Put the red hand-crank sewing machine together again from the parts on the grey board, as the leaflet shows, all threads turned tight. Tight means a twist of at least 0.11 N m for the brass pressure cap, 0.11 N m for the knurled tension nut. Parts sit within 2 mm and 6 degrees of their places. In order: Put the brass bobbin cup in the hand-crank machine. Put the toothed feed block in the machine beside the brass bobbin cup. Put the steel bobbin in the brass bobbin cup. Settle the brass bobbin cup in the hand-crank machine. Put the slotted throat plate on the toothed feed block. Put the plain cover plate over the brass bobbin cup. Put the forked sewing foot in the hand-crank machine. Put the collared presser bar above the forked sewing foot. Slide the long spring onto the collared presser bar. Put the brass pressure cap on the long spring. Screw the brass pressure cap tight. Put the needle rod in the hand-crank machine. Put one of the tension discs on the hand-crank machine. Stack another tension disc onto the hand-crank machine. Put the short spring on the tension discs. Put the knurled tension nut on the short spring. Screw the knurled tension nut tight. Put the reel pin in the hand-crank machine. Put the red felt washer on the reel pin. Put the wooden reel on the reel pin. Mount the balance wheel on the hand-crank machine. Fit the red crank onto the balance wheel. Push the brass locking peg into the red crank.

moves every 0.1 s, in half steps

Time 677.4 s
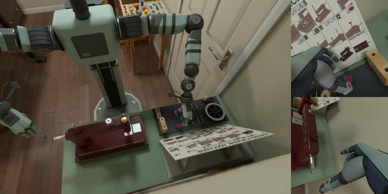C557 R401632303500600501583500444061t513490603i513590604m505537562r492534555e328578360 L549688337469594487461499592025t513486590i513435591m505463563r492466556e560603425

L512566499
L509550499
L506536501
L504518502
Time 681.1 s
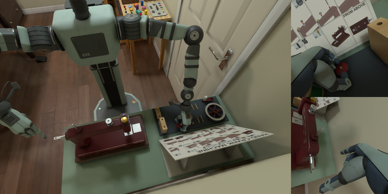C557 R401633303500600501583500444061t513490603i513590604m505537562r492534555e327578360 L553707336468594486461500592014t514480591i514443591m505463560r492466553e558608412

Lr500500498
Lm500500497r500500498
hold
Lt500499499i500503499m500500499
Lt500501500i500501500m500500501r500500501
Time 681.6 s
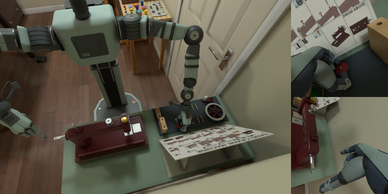C557 R401633303500600501583500444061t513490603i513590604m505537562r492534555e327578360 L552707336468594486461500592014t514479591i514443591m505463556r492466551e558608412

Li500499500
hold
Lt500502500i500498500
Li500498500
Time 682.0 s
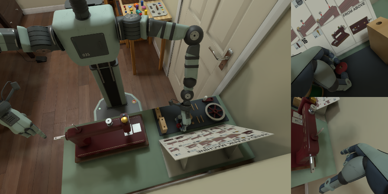C557 R401632303500600501583500444061t513490603i513590604m505537562r492534555e327578360 L552707337468594486461500592016t514481591i514442591m505463558r492466552e558608412

Lt500502500i500498500
Li500498500m500500502r500500502
Lm500500503
Lm500500504r500500503
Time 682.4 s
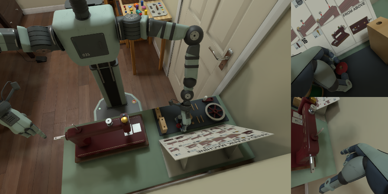C557 R401632303500600501583500444061t513490603i513590604m505537562r492534555e327578360 L552707336468594486461500592018t514482591i514440591m505463560r492466553e558608412

L498498501
L498500501
Lm500500501
hold
L498500501
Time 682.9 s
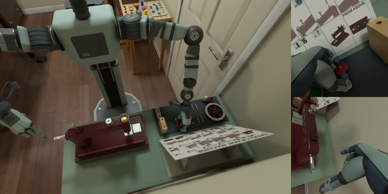C557 R401632303500600501583500444061t513490603i513590604m505537562r492534555e327578360 L552707336468594486461500592019t514483591i514439591m505463562r492466555e558609412

hold
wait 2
Lt500496500i500503500
Lt500495500i500505500
hold
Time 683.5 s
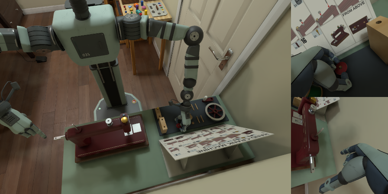C557 R401632303500600501583500444061t513490603i513590604m505537562r492534555e327578360 L552707336468594486461500592015t514480591i514441591m505463562r492466555e558609412

Lt500499500i499500500
Lt500499499i500502499m500500499
Lm500500497r500500498
Lt500498499i501504499
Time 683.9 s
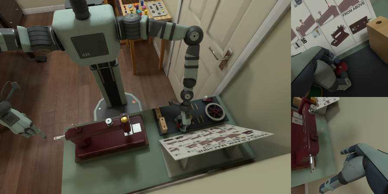C557 R401632303500600501583500444061t513490603i513590604m505537562r492534555e327578360 L552707336468594486461500592014t514479590i514442591m505463561r492466554e558609412

Lt500497499m500500497r500500498
Lm500500497r500500498
L499498503i500504499r500500498
Lm500500498r500500498
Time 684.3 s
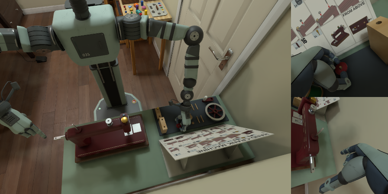C557 R401632303500600501583500444061t513490603i513590604m505537562r492534555e327578360 L552707336468594486461500592013t514479590i514443591m505463557r492466552e558609412

Lm500500498r500500498
hold
L499500503
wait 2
L499488503
L498476504
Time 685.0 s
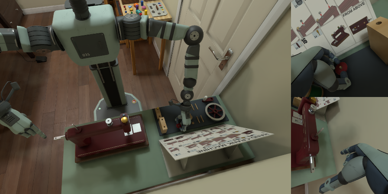C557 R401633303500600501583500444061t513490603i513590604m505537562r492534555e327578360 L552706336468594486461500592013t514479590i514443592m505463556r492466550e558608412

L489466502
L480460499499502498500
L468450495
L455442494500502500500
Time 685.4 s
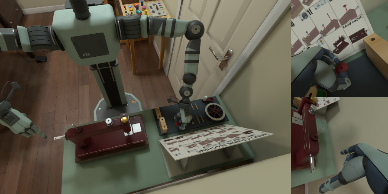C557 R401632303500600501583500444061t513490603i513590604m505537562r492534555e327578360 L548698336469594486461501592013t514479590i514443592m505463556r492466550e559604417

L444432492e502484521
L436426490500504500500
L431424491
L427422488500504500500
